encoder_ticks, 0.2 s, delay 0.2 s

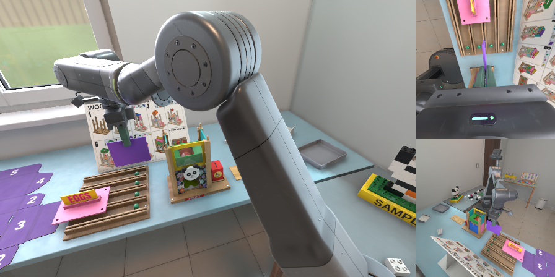R joints -41 43 47 0 90 -49, 570 355 983, 0 0 -100, 100 -1 0, 3. Torso joints 330. Base. Camera 21 242 1303, 81 -22 -54, -29 -96 -3
1584,2538,2583,2048,3073,1494,3,330,0,0,2048

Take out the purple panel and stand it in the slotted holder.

1561,2597,2641,2048,2955,1517,0,330,0,0,2048
